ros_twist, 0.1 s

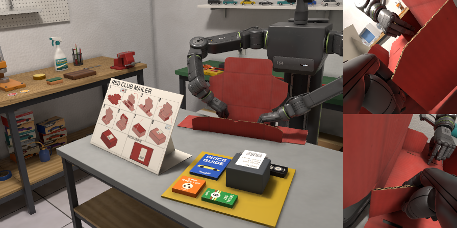R 420 -235 31, -35 -3 -94, -3 100 -2, 0, tips 0 47 98, 19 42 104, 7 51 107, -9 36 47, -18 36 42. L 458 -24 13, 9 -31 -95, -24 91 -33, 0, tips 18 -37 68, 14 -41 105, 5 -36 63, -8 -34 55, -19 -32 50. Base. Camera 1831 448 645, -77 -53 -36, -56 83 -4

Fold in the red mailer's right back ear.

right_twist: {linear: {x: 0.002, y: 0.001, z: -0.009}, angular: {x: 0.00, y: 0.00, z: 0.00}}
right_gripper: {position: 0.000}
right_thumb: {thumb_x: 0.000, thumb_y: 0.000, thumb_z: 0.000}
right_index: {index_x: 0.000, index_y: 0.000, index_z: 0.000}
right_middle: {middle_x: 0.000, middle_y: 0.000, middle_z: 0.000}
right_ring: {ring_x: 0.000, ring_y: 0.000, ring_z: 0.000}
right_little: {little_x: 0.000, little_y: 0.000, little_z: 0.000}
left_twist: {linear: {x: 0.001, y: 0.000, z: -0.023}, angular: {x: 0.00, y: 0.00, z: 0.00}}
left_gripper: {position: 0.000}
left_thumb: {thumb_x: 0.000, thumb_y: 0.000, thumb_z: 0.000}
left_index: {index_x: 0.005, index_y: 0.010, index_z: -0.009}
left_middle: {middle_x: 0.000, middle_y: 0.000, middle_z: 0.000}
left_ring: {ring_x: 0.000, ring_y: 0.000, ring_z: 0.000}
left_little: {little_x: 0.000, little_y: 0.000, little_z: 0.000}
cmd_vel: {linear: {x: 0.000, y: 0.000}, angular: {z: 0.00}}
